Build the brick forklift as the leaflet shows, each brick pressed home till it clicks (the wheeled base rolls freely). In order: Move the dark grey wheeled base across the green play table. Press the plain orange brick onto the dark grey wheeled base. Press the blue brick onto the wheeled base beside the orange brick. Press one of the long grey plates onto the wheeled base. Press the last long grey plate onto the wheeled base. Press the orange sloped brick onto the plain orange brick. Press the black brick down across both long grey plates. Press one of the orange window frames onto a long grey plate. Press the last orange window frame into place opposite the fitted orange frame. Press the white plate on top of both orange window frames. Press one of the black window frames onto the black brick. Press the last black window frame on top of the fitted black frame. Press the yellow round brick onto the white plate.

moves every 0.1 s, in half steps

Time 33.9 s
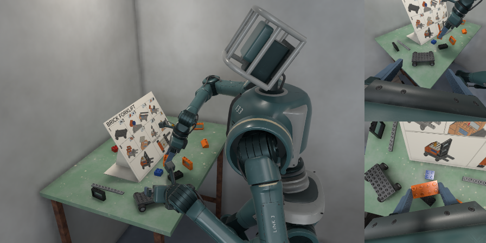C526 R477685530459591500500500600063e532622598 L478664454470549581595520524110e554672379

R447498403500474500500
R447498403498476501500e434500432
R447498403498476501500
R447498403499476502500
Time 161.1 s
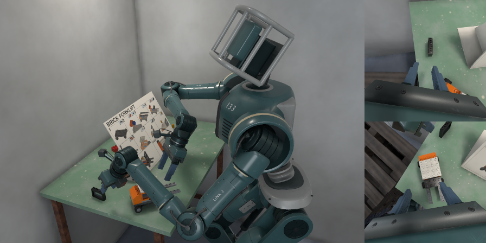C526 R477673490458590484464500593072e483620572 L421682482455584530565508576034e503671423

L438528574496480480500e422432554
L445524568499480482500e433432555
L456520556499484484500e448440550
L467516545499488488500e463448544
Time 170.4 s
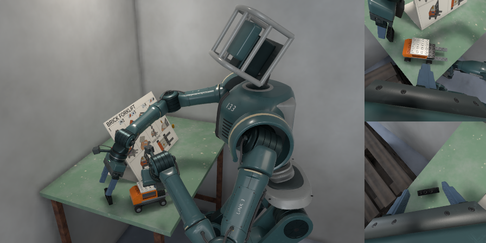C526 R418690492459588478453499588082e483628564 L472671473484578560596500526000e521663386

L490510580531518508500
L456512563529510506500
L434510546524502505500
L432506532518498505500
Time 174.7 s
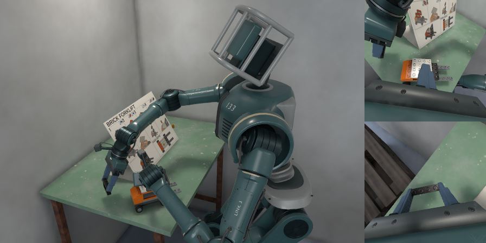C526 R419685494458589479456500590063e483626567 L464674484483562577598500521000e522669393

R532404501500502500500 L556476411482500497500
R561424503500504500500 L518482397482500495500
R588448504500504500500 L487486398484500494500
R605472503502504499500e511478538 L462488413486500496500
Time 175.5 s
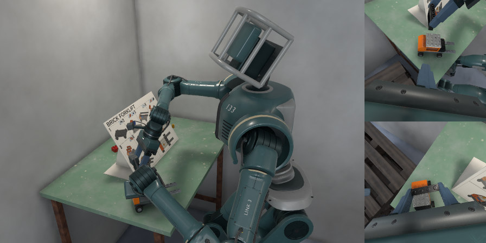C526 R454667495457588482461500592063e486615579 L460668453486576564598500521000e524656377

R605526503
R586546502501504498500
R560554499
R533556499 L500500500
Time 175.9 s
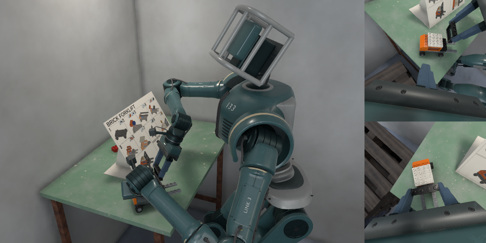C526 R472675495457589484464499593063e486620578 L459667452486576563598500521000e524655378

R513548501
R502534501
R500522500
hold
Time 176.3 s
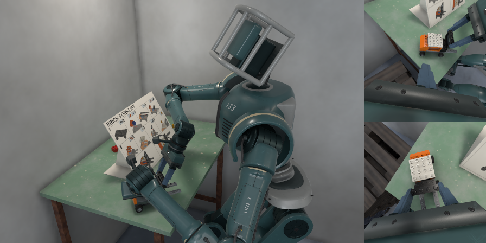C526 R474683495457589484463499593063e486625578 L459667452486576563598500521000e524655377

hold
hold
hold
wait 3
L497504520502506501500
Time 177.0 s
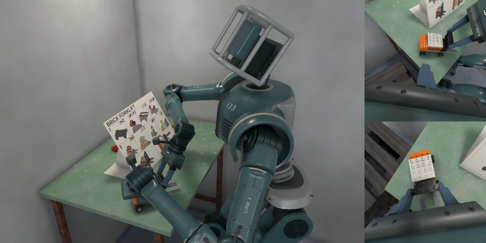C526 R474683495457589484463499593063e486625578 L459667453486576563598500521000e524655377

L496508543507512502500
L492512567513518502500
L490514582517522501500
L491516592519524501500
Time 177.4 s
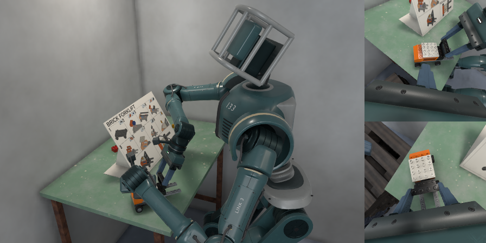C526 R474683495457589484463499593063e486625577 L458670467495570572600500507000e518660385

L491516592519524501500
L492514581517522501500
L495512568515520500500
L495510556513516501500
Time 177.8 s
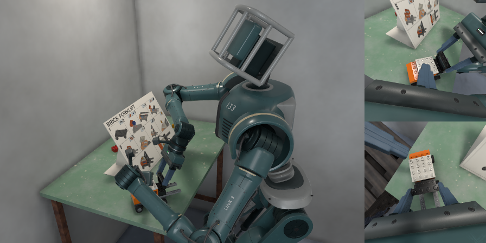C526 R474683495457589484463499593063e486625577 L456673484507561579600500491000e511665398

L498510542510512499500
L497510526
L499510513502502499500
L499508504
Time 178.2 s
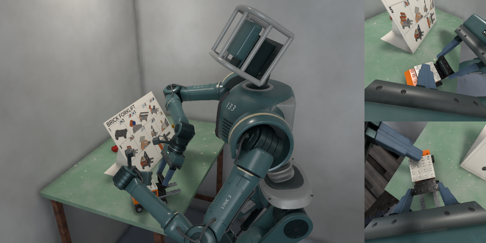C526 R474683495457589484463499593063e486625577 L456675489511558581599500487000e509667403

hold
hold
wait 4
L499512498
L501524496e510512505
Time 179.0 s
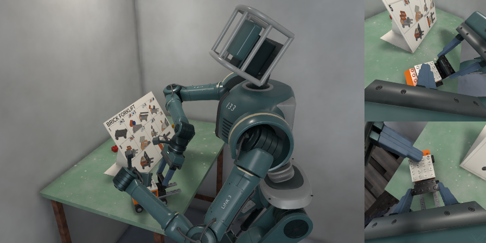C526 R474683495457589484463499593063e486625578 L456677488511558581599500487000e509667403

L501524496
L500516500
R500500500 L500510500
L500510500
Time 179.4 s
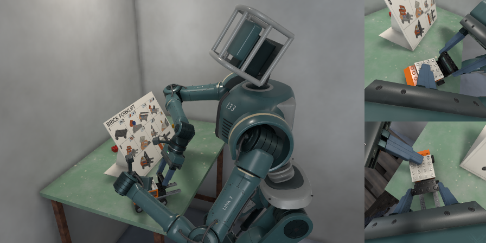C526 R474683495457589484463499593063e486625578 L456680488511558581599500487000e510669403

L500508500
L500508500
L501508502
L500510500
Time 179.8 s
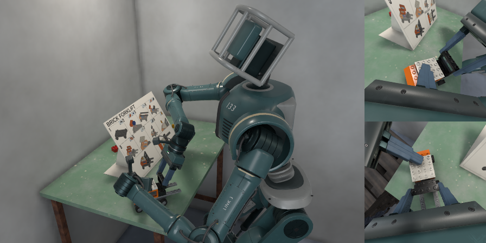C526 R474683495457589484463499593063e486625577 L456681488511557581599500487000e511669403

hold
hold
hold
hold
L501508502
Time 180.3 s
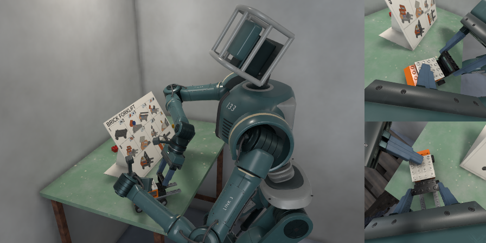C526 R474683495457589484463499593063e486625578 L456681488511557581599500487000e511669403

L501506502
hold
L501504502
hold
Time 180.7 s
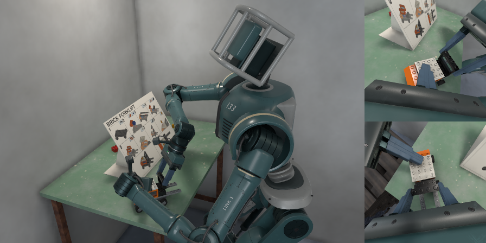C526 R474683495457589484463499593063e486625577 L456681488511557581599500487000e511669403

hold
R498502499
R496506499500502500500
R496506499
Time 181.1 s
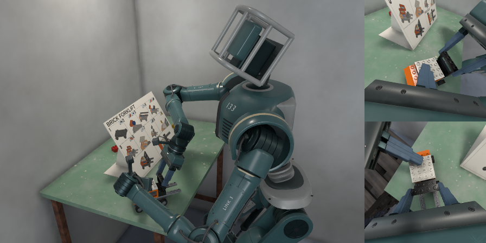C526 R473684495457589484464499593063e486625577 L456681488511558581599500487000e511669403

hold
hold
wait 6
R500502500
R500504500
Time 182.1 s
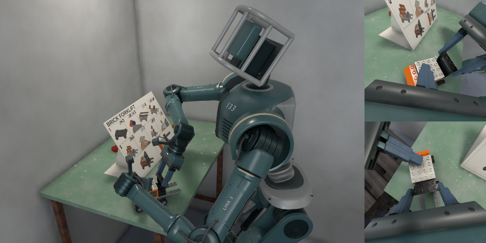C526 R473684495457589484464499593063e486626577 L456681488511558581599500487000e511669403

R500506500
hold
R501504502
R499504502
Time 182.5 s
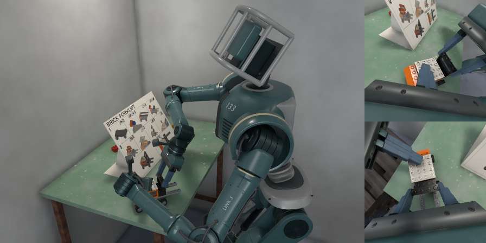C526 R473685495457589484464500593063e486626577 L456681488511558581599500487000e511669403

R498504501
R499504498
R500504500
R500506500
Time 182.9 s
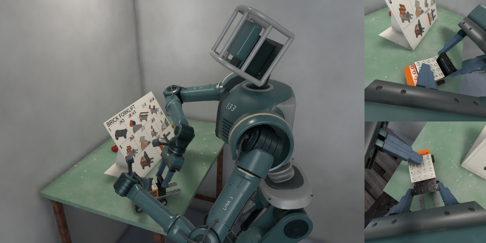C526 R473685495456589484464499593063e486626577 L456681488511558581599500487000e511669403

R500510500499500498500
R501514502
R501518502501500496500
R502524501
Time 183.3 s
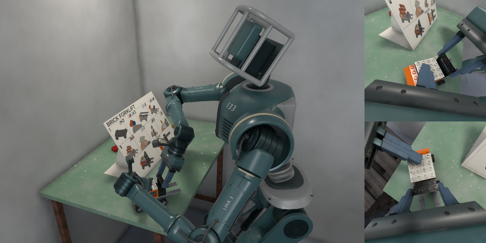C526 R473686495457589483464500593063e487627577 L456681488511558581599500487000e511669403

R502520501503500497500
hold
R501520502501500496500
R501520502498500494500
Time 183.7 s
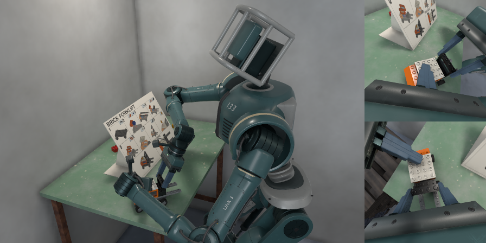C526 R473686495457589483464500593063e487627577 L456681488511558581599500487000e511669403

hold
R502518501503500495500
R502518501503500497500
hold
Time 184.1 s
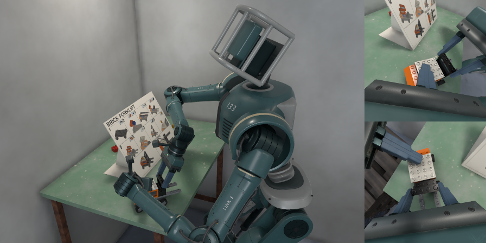C526 R473686495457589483464500593063e487627578 L456681488511558581599500487000e511669403

hold
hold
R500514500501500498500
R500508500
R500504500500500500500
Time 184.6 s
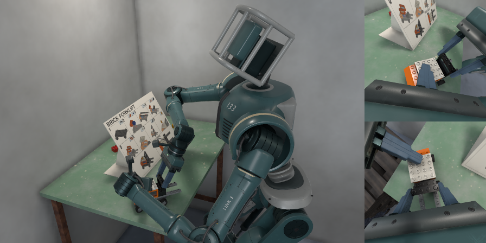C526 R473686495457589483464500593063e487627578 L456681488511558581599500487000e511669403

R500502500
hold
R500500500500500500510
R500500500500500500509
